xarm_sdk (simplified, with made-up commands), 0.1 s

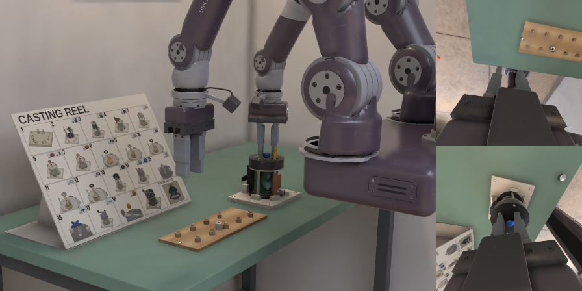R 468 -261 978, 0 0 -100, -92 -40 0, 23. L 369 190 1033, 0 0 -100, -1 -100 0, 32. Base. Camera -401 1183 1348, 57 -80 -21, -81 -58 1
right.set_servo_cartesian([468.3, -260.9, 978.1, 179.8, 0.2, -66.3])
right.set_gripper_position(208)
left.set_servo_cartesian([369.4, 189.5, 1033.3, -179.8, 0.2, -0.4])
left.set_gripper_position(287)
base.move(0.0, 0.0, 0.0)

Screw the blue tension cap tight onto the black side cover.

right.set_servo_cartesian([471.7, -259.0, 978.2, 179.8, 0.3, -47.7])
left.set_servo_cartesian([369.4, 189.7, 1033.2, -179.8, 0.2, -0.4])
base.move(-0.1, 0.1, 0.0)
